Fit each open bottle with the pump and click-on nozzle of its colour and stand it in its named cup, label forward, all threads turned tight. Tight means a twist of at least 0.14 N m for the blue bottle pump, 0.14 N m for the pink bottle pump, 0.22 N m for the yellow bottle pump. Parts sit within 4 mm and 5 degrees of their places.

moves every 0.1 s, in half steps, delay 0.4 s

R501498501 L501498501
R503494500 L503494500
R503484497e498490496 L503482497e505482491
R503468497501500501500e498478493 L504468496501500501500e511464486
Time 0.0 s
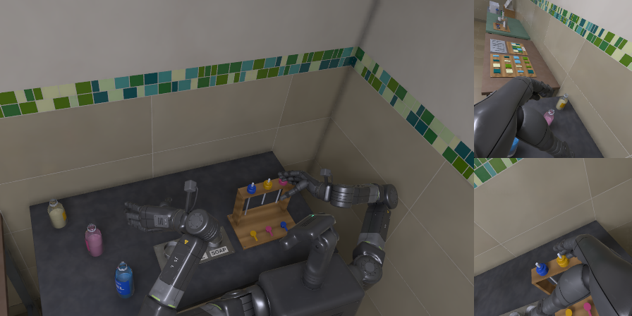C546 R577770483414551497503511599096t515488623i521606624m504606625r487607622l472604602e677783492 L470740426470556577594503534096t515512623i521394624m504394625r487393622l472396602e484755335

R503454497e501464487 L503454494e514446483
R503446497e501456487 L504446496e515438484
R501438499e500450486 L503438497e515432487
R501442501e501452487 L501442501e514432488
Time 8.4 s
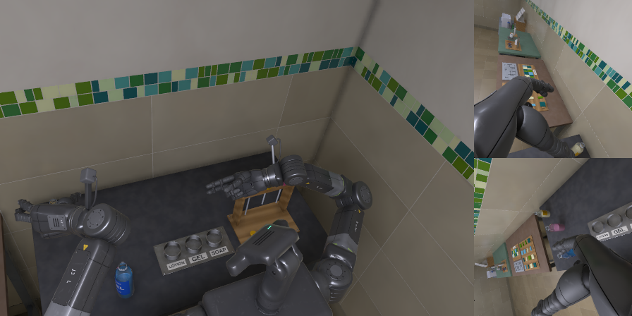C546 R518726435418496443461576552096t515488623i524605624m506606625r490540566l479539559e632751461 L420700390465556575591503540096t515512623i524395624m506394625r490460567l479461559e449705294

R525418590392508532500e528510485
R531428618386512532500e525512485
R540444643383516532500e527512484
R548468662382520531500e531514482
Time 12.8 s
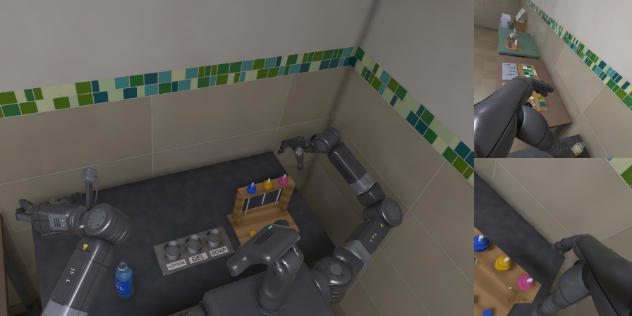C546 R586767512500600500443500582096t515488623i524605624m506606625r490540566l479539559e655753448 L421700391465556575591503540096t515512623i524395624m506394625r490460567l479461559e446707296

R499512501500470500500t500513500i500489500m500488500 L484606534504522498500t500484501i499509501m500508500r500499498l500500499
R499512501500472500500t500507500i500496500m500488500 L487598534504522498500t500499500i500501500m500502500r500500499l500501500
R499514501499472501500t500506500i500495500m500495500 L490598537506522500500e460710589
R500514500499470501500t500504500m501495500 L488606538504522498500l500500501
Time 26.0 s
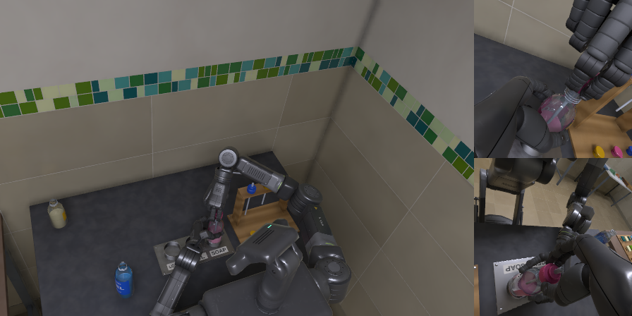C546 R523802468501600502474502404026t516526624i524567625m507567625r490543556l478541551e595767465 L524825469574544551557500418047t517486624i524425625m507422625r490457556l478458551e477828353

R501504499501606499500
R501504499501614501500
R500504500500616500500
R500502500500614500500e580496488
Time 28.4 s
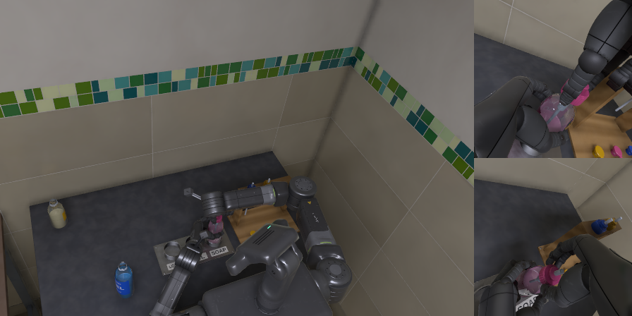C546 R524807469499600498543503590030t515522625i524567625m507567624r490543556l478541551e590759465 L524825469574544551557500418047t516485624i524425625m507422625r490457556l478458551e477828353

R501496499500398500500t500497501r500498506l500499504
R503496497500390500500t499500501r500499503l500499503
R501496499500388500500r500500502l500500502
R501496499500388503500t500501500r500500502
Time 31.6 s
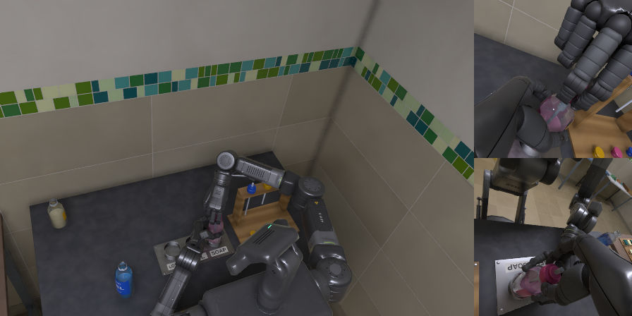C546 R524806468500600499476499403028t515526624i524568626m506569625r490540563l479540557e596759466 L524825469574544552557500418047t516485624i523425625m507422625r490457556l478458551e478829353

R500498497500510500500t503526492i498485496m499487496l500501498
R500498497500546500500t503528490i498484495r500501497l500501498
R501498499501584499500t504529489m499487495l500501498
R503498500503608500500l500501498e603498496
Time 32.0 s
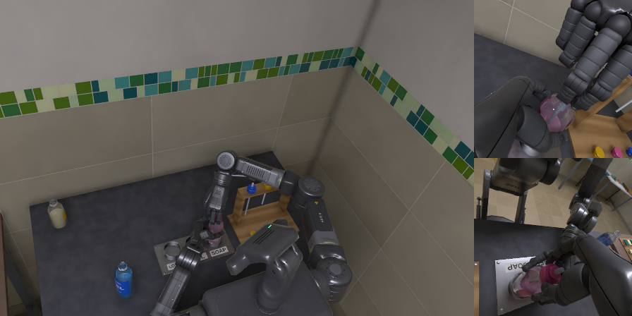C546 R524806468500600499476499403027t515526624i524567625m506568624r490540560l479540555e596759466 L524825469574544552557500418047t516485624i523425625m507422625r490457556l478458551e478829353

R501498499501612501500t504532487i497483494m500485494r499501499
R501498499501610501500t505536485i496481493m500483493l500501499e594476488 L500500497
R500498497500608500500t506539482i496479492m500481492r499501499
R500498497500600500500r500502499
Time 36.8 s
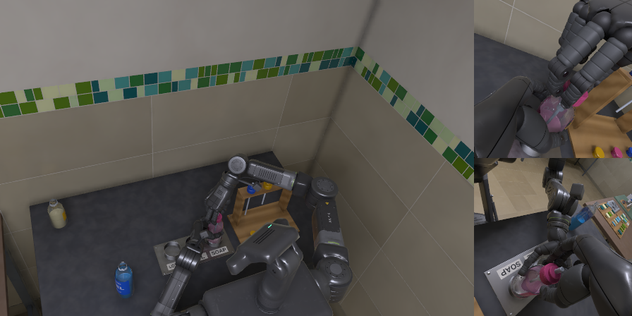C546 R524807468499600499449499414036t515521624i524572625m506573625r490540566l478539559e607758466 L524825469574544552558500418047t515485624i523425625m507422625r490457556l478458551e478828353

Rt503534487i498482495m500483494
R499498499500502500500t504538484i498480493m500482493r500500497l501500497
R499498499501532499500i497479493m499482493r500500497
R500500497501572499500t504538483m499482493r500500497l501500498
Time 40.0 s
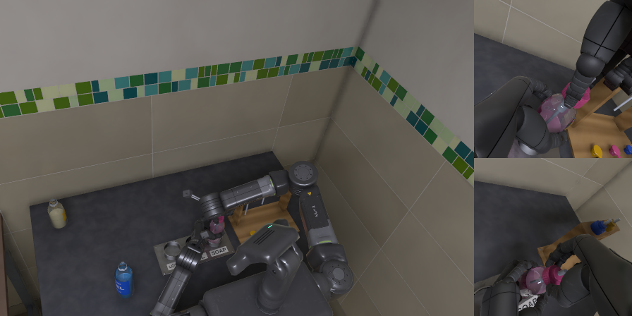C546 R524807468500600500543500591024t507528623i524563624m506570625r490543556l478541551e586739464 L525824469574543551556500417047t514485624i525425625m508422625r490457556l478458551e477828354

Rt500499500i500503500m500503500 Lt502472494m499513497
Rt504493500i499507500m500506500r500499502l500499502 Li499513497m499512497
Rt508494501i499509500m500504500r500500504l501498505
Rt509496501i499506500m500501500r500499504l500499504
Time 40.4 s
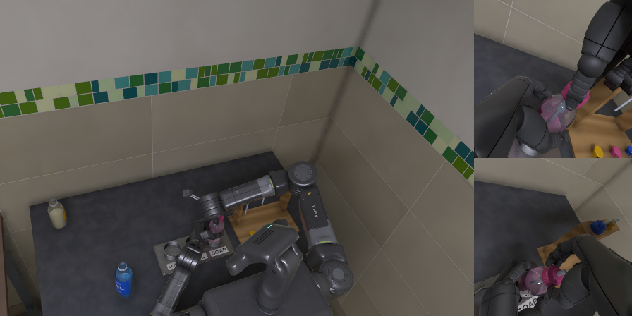C546 R524807469500600500543500590030t504524623i524566625m507572625r490543556l478541551e586739464 L524824469574544551557500418047t516486624i524425626m507423625r490457556l478458551e477828353

Rt507500501i500502501m500498500r500498506
Rt504500501i500501501m499499500l500500502 Lt501485498i499507499m500507498
Rr500499504 Lt500499500i500501500m500501500
R503498500 Lt500501500i500499500m500499500
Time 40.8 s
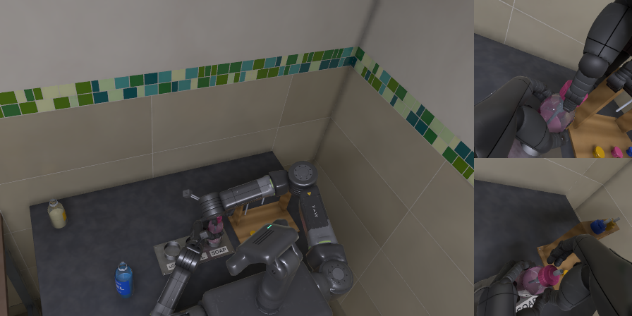C546 R524807468500600500543500590042t511518624i523575625m507576625r490542560l478540555e586739464 L524825469574544552557500418047t516486624i524425625m506422625r490457556l478458551e477828353

Rr500500502l500500502 Lt500501500i500498500m500498500
Lt500501500i500498500m500498500
Lt500502500i500498500m500498500
Rl501500501 L501498499t499506500i500492500m500493500r500502502l500501501
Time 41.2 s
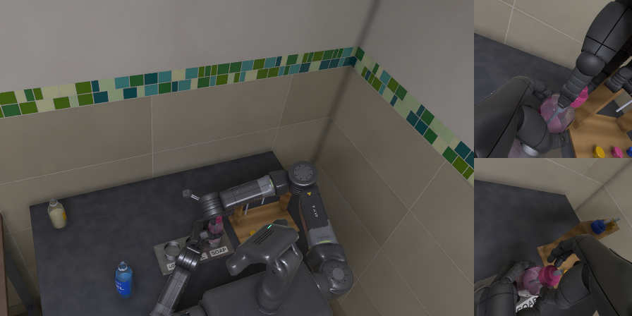C546 R524807468500600499543500590042t514518625i523575626m506575625r490540564l478540557e586739464 L524825469574544552557500418051t516488624i524424625m507421625r490457556l478458551e478828353

Li499491500r500502506l501502505
Lt499503500i499493500m500496500r500500505l500501504
Rl500499501 Lt499500500r500501504l501502504
Rt501506500i500494500m500495500 Lt499503500i500495500m500496500r500500502l501502503
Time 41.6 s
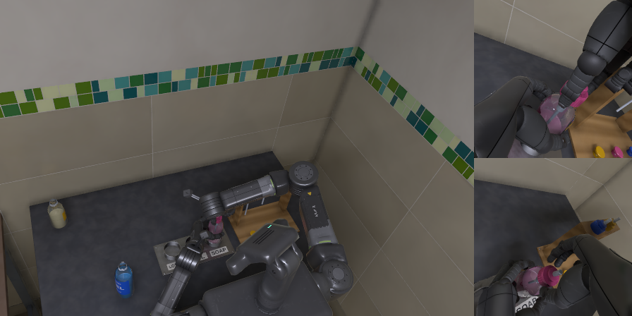C546 R524807469500600499543500590042t514518625i523575626m506575625r490540566l478540558e586739464 L524825469574544552557500418057t516491624i524420626m507418625r490458556l478458551e478828353

Lt500507500i500492500m499492500r500500502l501501503
Ri500494500m500495500 Lr500500502
Rt500499500i500494500m500495500 Lr500500502
Ri500494500m500495500 Lr500500502l500500501
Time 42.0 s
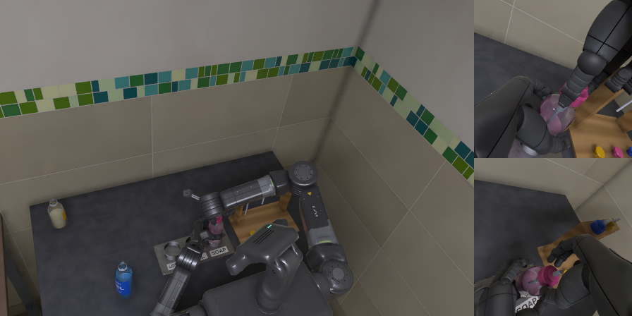C546 R524807469500600499543500590040t515519625i523574626m506575625r490540566l479539559e586739464 L524825469574544552558500418066t515494624i524413626m507413625r490459562l479461557e478829353

Ri500498500m500495500 Lr500500502l500500501
Rm500495500
Rm500495500 Lr500501501
Rt500503499i500497499m500500499
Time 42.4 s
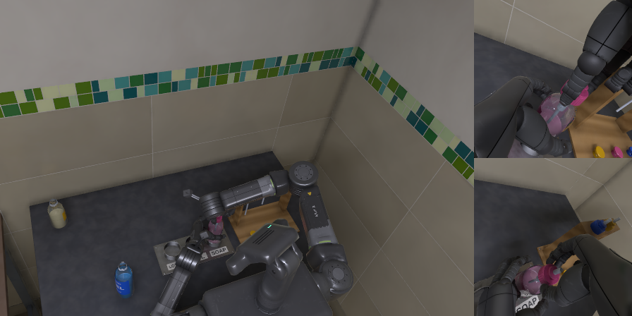C546 R524807469500600499543500590032t515522625i524568626m506568625r490540566l478539560e586739464 L524825469574544552558500418080t515500624i524406626m506406625r490459564l479461558e478829353

Rt501511498i500494498m500497498r500500499l501501499
R500498497t501518496i499491497m500494497r500500497l501500497
Rt501518496i499491498m500492497
Rt502519496i498490498m500491497r500500497l501500497 L493494493
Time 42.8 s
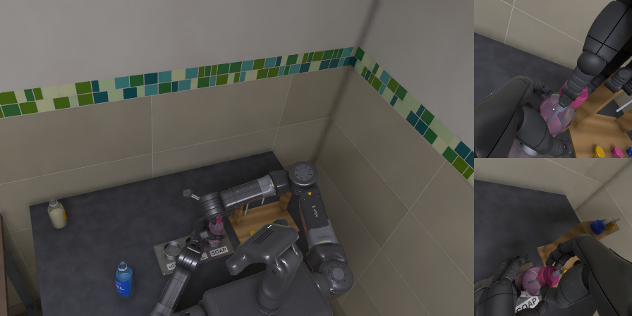C546 R524807469500600499543500590031t515520625i524567626m506564626r490540566l478539560e586739464 L524825469574544552558500418080t515501624i524406626m506406625r490460566l479461559e478829353

Rr500500497l501500497 L480486483
R501498499500482500500m500492497 L464480474
R500498497500444500500r500500497l500500498 L457478467
R501498499500410500500r500500497l500500498e574480507 L455476466
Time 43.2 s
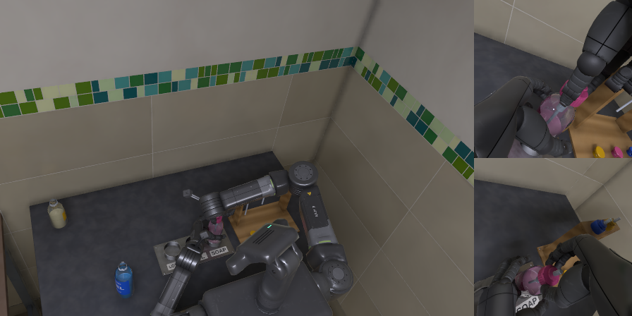C546 R524807468500600499543500590027t515522624i524565625m506564625r490540563l479539557e586739464 L524825469574544552557500418080t515501624i524406626m506406625r490460566l479461559e478829353

R503498497499394501500 L458476468
R503498497499390501500t500520495i499489497m500492497r500501498l500501498 L468480475
R503500497499390501500t500522494i499488496m500491496e605500498 L483488486
R501500499499390501500t500525493i498487496m500489496r499501498
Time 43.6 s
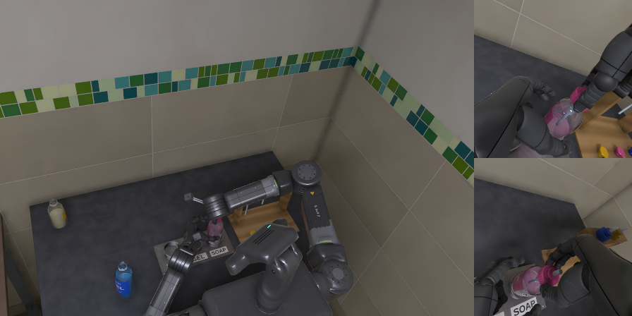C546 R524807469500600500523500597027t516523624i523565626m506564625r490540560l479539554e589739465 L517822464574544552558500418080t515501624i524406626m506406625r490460566l479461559e473827350

R501500499499390501500t501526492i498486495m499489495r499501499l500501499e589498488
R501500499499396501500
R501500499499408501500r500501499l500501499e542482488
R501500499499420501500 L500498497
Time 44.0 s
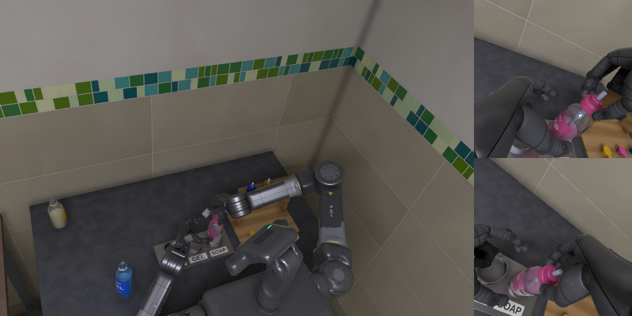C546 R524807468501600499445501584027t516523624i524565626m507564625r490541558l479540552e612737465 L512819460574544552558500418080t515501624i524406626m506406625r490460566l479461559e466825345

R500498500499428501500
R500498500499432501500r500502499l500501500
R499498499499430501500e506558508
R499498499501426501500t501522494i498488496m500491497e502590510
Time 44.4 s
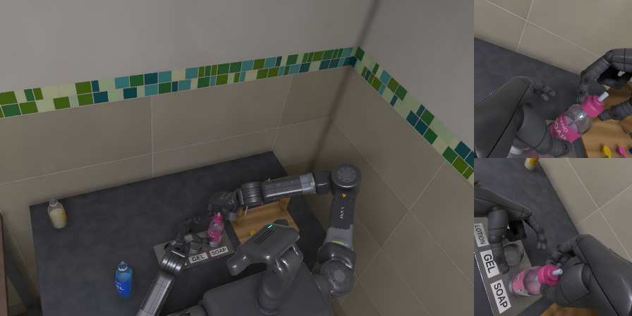C546 R524807468501600500406501535026t516523624i524565625m505563624r490542556l478541551e621734462 L512819461574544552558500418080t515501624i524406626m506406625r490460566l479461559e466825345

R501498499500416500500t501520495i498489497m501492497e486604512
R503500500500404500500t500518496i498490497m501493498
R501500499500394500500
R500498497501400501500t500521495i498489497m500491497
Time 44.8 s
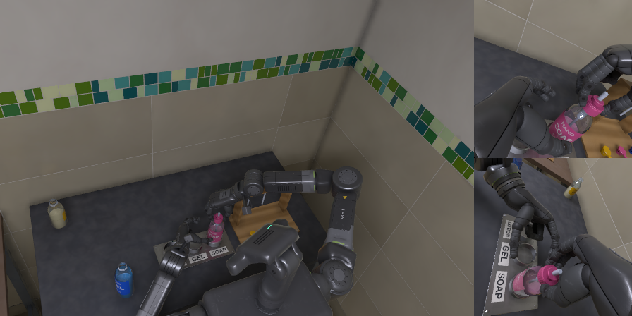C546 R524807468500600499400500496026t515523624i525565625m505563624r490543556l478542551e622739463 L512819460574544552558500418080t515501624i524406626m506406625r490460566l479461559e466825345

R498498496500434500500t501524493i498488496m499490496
R499498499500470500500t502526492i497486496m499489495
Rt502522494i498488496m499490496
Rt502518496i498490497m500492497
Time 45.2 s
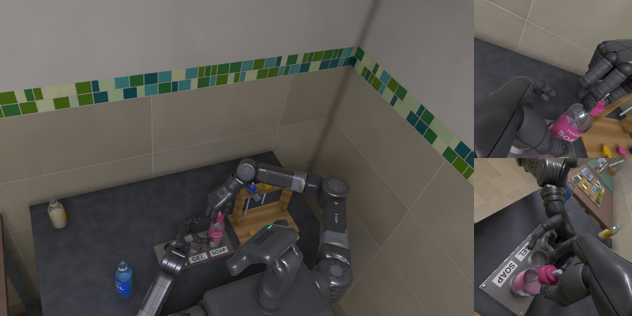C546 R524807469500600499422500438027t515523625i524565625m507564625r490543556l478542551e616755465 L512819460574544552558500418080t515501624i524406626m506406625r490460566l479461559e466826345

hold
R501498499
Rt501518495
R503500500
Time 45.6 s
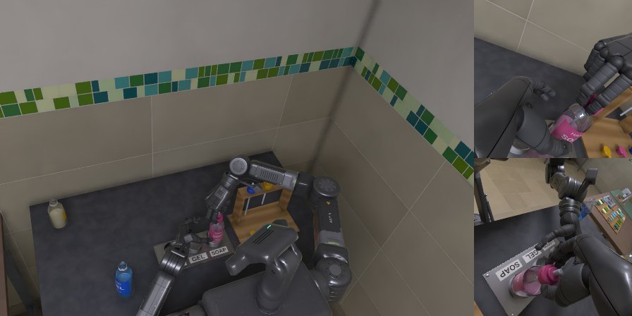C546 R524807468500600499437499423026t515523624i524565626m506564625r490543556l478542551e609757466 L512819460574544552558500418080t515501624i524406626m506406625r490460566l479461559e466826345

hold
hold
Rt502520495i498489497
Rt502518496i498490497
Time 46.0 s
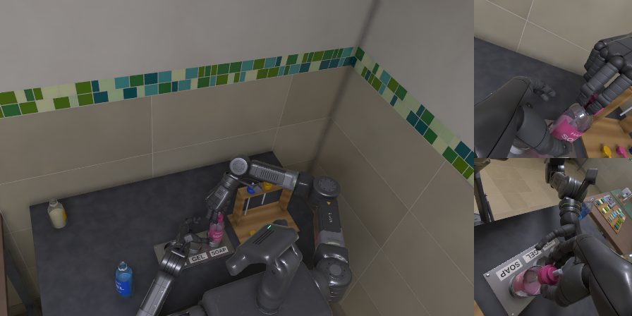C546 R524807468500600499436499423027t515523624i524565625m506564625r490543556l478542551e609757466 L512819460574544552558500418080t515501624i524406626m506406625r490460566l479461559e466826345

Rt502519495
R500498497501502499500t502522494i498488496m500491496 L486482500500504500500
R497496497501506499500t502525493i498487496m500489496 L465458505501508501500e440462517
R497496497501508499500t502526492i498486495 L441432510500514503500e407436528
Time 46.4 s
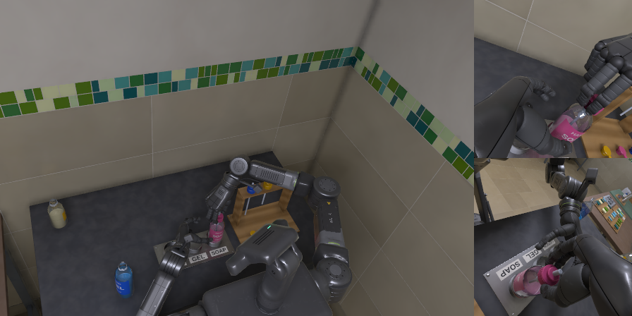C546 R524807469500600499436499423027t515523624i524565625m506564625r490543556l478542551e609757466 L512819460574544552558500418080t515501624i524406626m506406625r490460566l479461559e466826345

R494496497501508499500t502518495i498490497m500493497 L427420510500518503500e395420529
Rt502520495i498489497m499492497 L418416510499520501500e397412524
R498498496503502500500t502517496i498490497m499493497 L414416506500520503500e404406516
Rt501509499i499495499m500497499 L409422496500522503500e415406502
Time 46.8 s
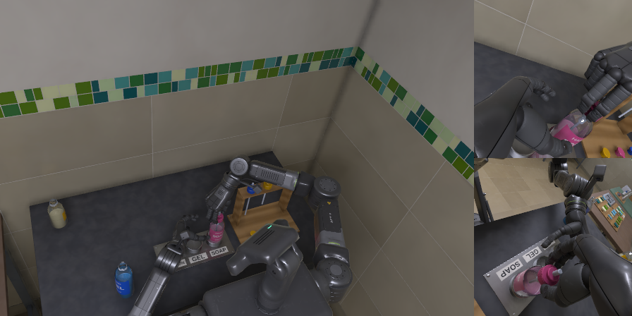C546 R524807469501600500435500424026t515523624i524565625m506564625r490543556l478542551e609757466 L508814461575544549555500416080t515501624i524406626m506406625r490460566l479461559e461823347

R501500499t500501500i501500500m501500500 L402432487499526504500e429414490
Rt500499500i500501500m501501500 L398446474499528504500
Rt500499500i500502500m500502500 L396460464500530503500
R501484499t500499500i500502500m500503500 L398478453500532503500
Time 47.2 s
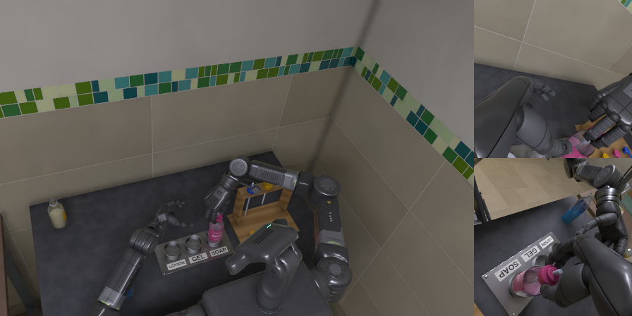C546 R523807468501600501432501426027t515522624i524565625m506564625r490543556l478542551e610756466 L490797463580546538542501409080t515501624i524406626m506406625r490460566l479461559e438802351

R501460499500502500500t500498500i500504500m500504500 L400488446500534503500
R501436499t500492499i500510499m500511500r500499502l500499501 L402498437500534503500
R503428497500502500500i499511500m500511500r500498506l501498505e503462500 L405506434500534503500
R514426508500504500500t500496500r500498504l500498504e506462500 L412520430500532503500
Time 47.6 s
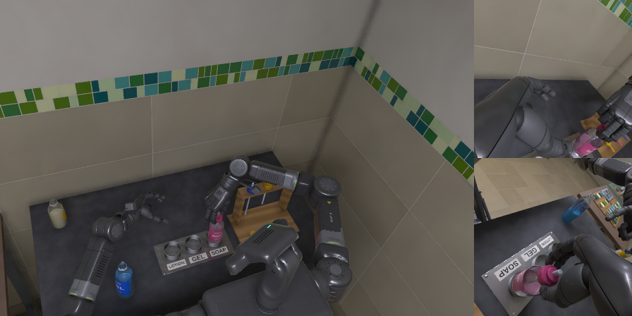C546 R523807468501600501432502426031t515520625i524566626m506566625r490543556l478542551e610756466 L472790457584548524527501404080t515501624i524406626m506406625r490460566l479461559e431793348

R530430523500508500500t500501500r500498507l501498506e523466497 L422534425499530504500
R548434543499510501500e534472494 L435548421499528504500
R562438554499510501500r500499505l501499504 L446558421499526504500
R572444563499512501500r500500502 L456566419500524503500
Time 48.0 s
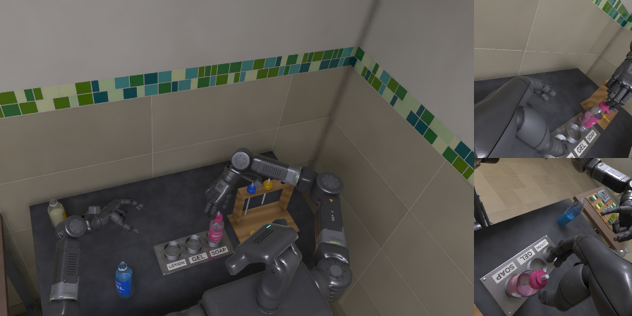C546 R523796468501600501431502427048t515513624i524577625m506576625r490542559l478540553e610752466 L453790445587550505505501400080t515501624i524406626m506406625r490460566l479461559e429789345

R577460568500514500500 L463576420499520504500
R578478569500514500500r500500501 L468572423499518504500
R579496570500514500500e537502491 L473562433500516503500
R572512563499512501500e530504492 L483542454500512503500
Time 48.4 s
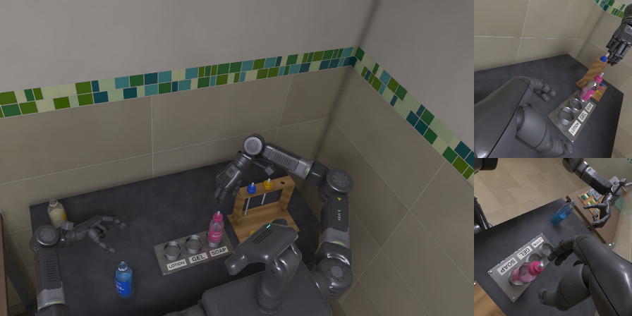C546 R534783478500600500426501432048t515515624i524579626m506578625r490540565l479539559e618745465 L439801428585551488486501401080t515501624i524406626m506406625r490460566l479461559e428788341

R564518555500512500500 L494520478
R545512537 L500502494499502501500
R524506518
R507500504500500500500
